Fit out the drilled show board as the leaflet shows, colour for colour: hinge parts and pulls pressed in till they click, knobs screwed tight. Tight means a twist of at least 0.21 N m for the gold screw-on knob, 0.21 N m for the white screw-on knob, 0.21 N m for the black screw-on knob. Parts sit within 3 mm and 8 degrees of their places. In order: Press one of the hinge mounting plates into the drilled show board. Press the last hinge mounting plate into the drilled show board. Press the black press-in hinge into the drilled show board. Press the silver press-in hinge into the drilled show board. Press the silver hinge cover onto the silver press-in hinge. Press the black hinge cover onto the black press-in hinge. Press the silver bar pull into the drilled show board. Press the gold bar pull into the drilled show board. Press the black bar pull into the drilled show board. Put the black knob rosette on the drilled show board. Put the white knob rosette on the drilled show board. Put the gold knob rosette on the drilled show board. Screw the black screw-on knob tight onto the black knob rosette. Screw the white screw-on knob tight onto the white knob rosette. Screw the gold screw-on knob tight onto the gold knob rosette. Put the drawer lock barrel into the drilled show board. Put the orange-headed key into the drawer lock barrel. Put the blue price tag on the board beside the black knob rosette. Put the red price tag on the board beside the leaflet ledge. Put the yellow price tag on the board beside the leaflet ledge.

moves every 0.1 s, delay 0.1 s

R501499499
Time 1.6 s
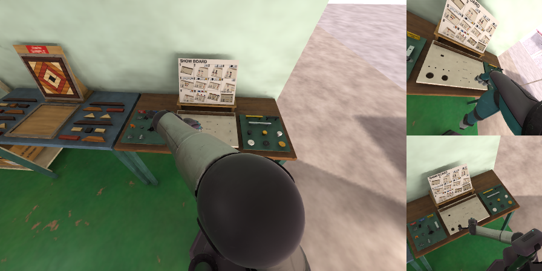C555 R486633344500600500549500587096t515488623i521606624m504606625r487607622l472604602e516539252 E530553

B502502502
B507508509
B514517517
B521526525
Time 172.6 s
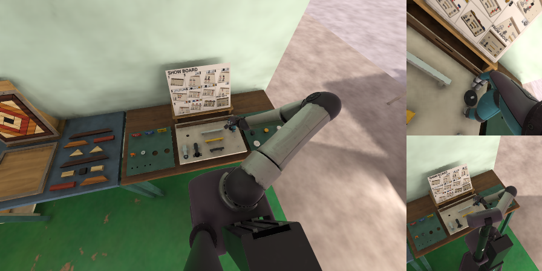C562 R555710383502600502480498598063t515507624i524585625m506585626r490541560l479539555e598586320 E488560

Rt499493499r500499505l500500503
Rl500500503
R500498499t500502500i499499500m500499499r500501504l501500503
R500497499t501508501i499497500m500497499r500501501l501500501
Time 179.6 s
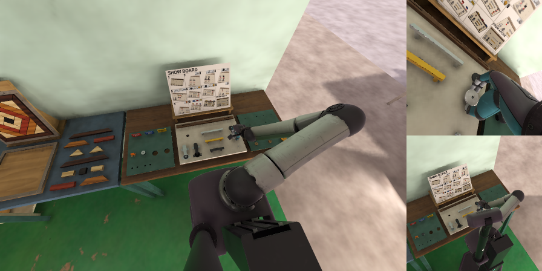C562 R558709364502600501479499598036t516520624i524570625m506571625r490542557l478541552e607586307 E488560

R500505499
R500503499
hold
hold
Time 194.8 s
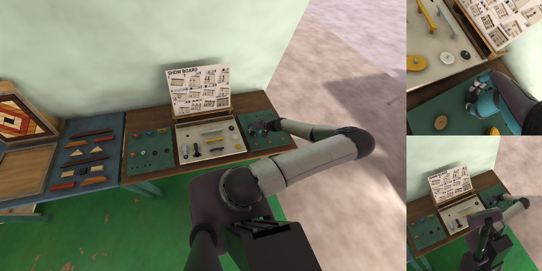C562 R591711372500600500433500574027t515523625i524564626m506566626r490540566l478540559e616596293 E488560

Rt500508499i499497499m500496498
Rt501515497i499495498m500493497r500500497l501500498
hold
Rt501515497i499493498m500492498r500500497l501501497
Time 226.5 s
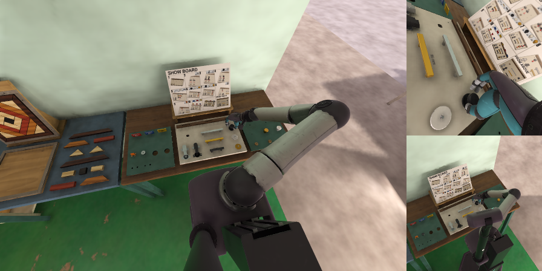C562 R554706382501600500411501546035t515522624i524571625m507572625r490540566l478539559e605593314 E488560

R504498499500429501500
R503499500499430501500
R502499500499430501500
R501498500499429501500
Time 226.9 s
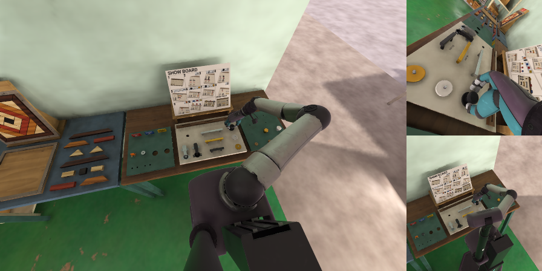C562 R555706382501600501405501470033t514523624i524571625m507572625r490540566l478539559e599604324 E488560

R500498500499429500500t500499500
R500498500499429500500
R500498501498431499500e453506535
R500498501498438499500
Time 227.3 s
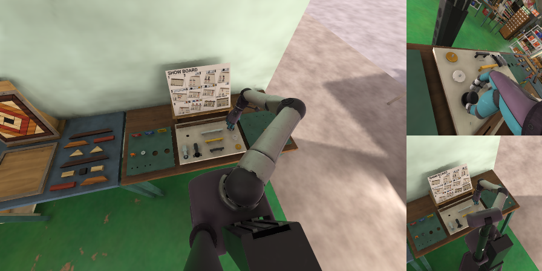C562 R556706381500600501454501411034t514522624i524571625m507572625r490540566l478539559e586607336 E488560

R499498501499448499500
R499498501499466500500
R499499500
hold
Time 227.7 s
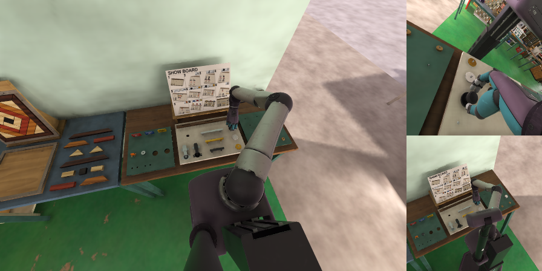C562 R556705382500600500498500400034t514522624i524571625m507572625r490540566l478539559e578606341 E488560

R500500499500497500500
hold
R499499499
Rt501505500i500495500m500496500
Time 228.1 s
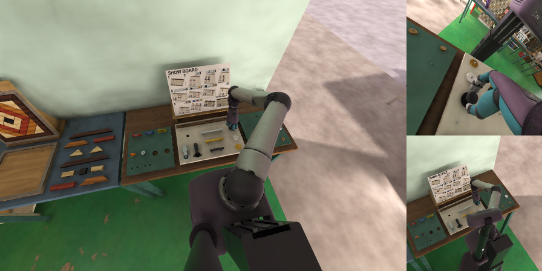C562 R556705382500600500501500400034t514522624i524571625m507572625r490540566l478539559e578606341 E488560

hold
Rt500505500i500494500m500496500
Rt500499500i500494500m500496500
Ri500494500m500496501
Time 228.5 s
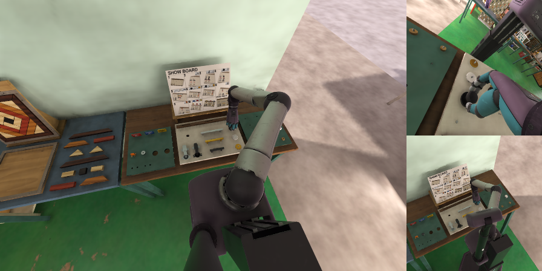C562 R555705382500600500501500400028t515524625i524566626m507567625r490540566l478539559e578606341 E488560

Ri500500499m500495500
Rt501513497i499495498m500497498
R500500500t502524494i498491497m499494497r500500497l501500498
R500500500500503500500t502527492i498488497m499492496
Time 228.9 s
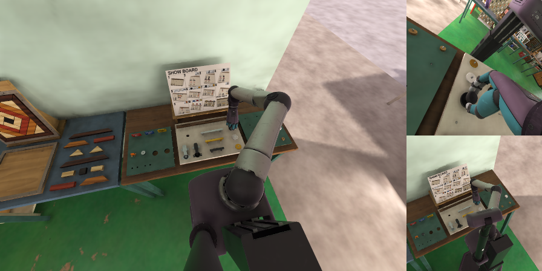C562 R555705382500600500500500400025t515525624i524564625m507566625r490540565l479539559e578606341 E488560

R500499499500514500500t502520495i498490497m499492497r500500497l501501497
R499500498500528500500r500500497
R499500498500544500500r500500497l500500498e524506485
R499500498500557500500l500500498
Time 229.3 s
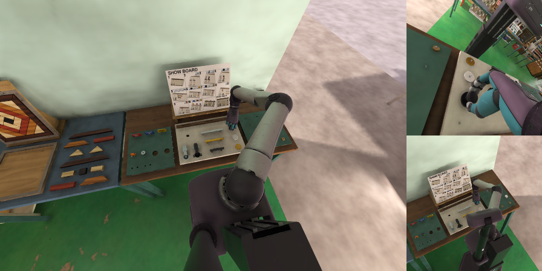C562 R555705382500600500476500403024t514526624i524564625m506566625r490540561l479540556e581607339 E488560

R498500498500566500500t503521494i499489497r500500497l500500498
R498499498500570500500t503524492i499488496m500491496l500501498e546497464
R498499498500571500500t503526492i498487496m500489496r500501497l500501498
R498499499500572501500t503527491l500501498
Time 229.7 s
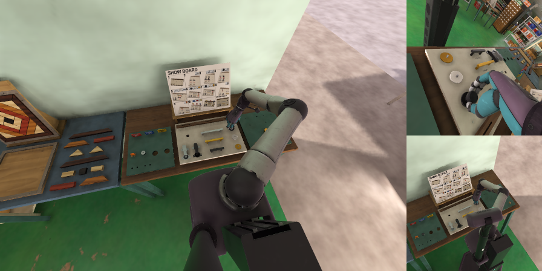C562 R555706382501600500417501444024t514526624i524564625m506566625r490540558l479541553e594606329 E488560

R498499499501572501500i497487496l500501498
R498499499501572501500r499501499
R498499499501572501500
R498499500501572501500
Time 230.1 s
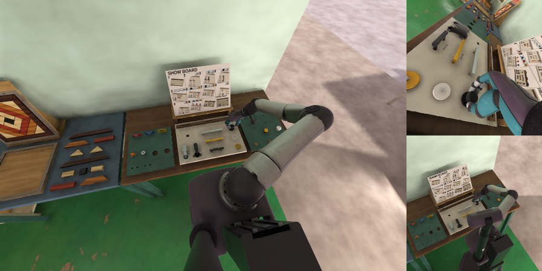C562 R554706382501600500402501520024t514525624i523564625m506565625r490541557l478542551e605598316 E488560

R498499500501571501500r500502499
R498500500501571501500
R498500500501571500500
R499499501500572500500e448458536
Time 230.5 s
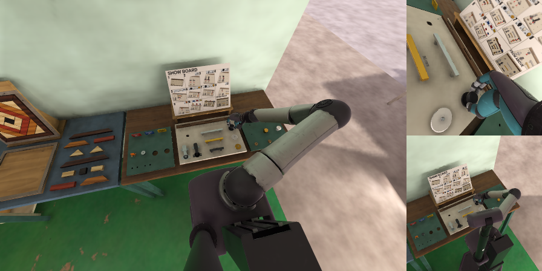C562 R554706383499600499446500584024t513525624i523562625m506565625r490543556l478542551e600585316 E488560

R500499501500572499500
R501499500500571498500t507529490i499489496e437478543
R502499500500571498500
R502499500500571498500e443497537
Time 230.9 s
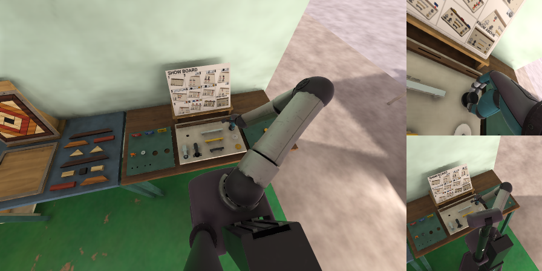C562 R554706383498600500522501598024t512525624i524562625m506565625r490543556l478542551e583576328 E488560

R501499499500571498500e450505533
R501499499499571498500
R500499499499571498500e470520525
R500499499499571499500
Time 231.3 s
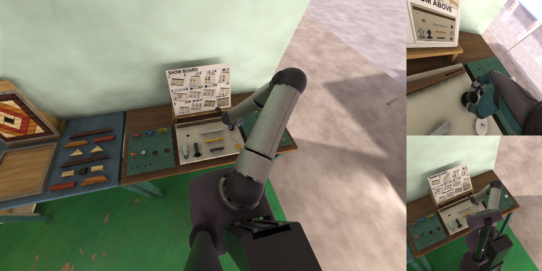C562 R556706383499600501585500553024t514525624i524562625m506565625r490543556l478542551e570578338 E488560

R500499499499572500500
R500499499499572500500
R500499498499571500500
R499499498499571500500
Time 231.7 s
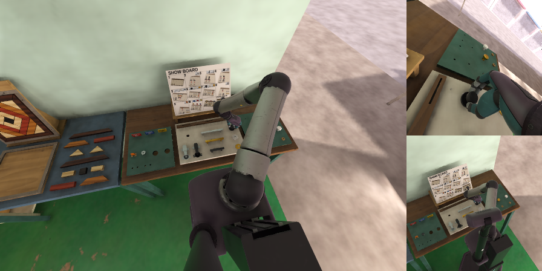C562 R556706382500600501597500477024t514525624i524563625m506565625r490543556l478542551e566587342 E488560

R499499498499571501500
R499499498500571501500
R500499498500571501500
R500499498500572501500
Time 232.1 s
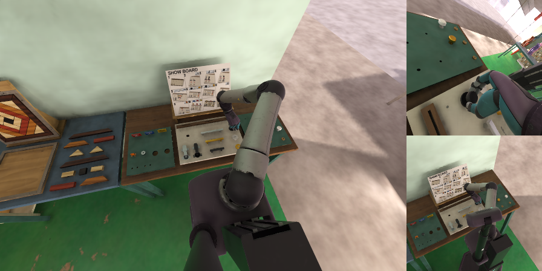C562 R556706382501600501553500415024t515525624i524563625m506565625r490543556l478542551e569597344 E488560

R499499499500572501500
R499499498500570501500
R498499499500563501500e536518483
R498499499500553501500t509528491m499488495e536516481
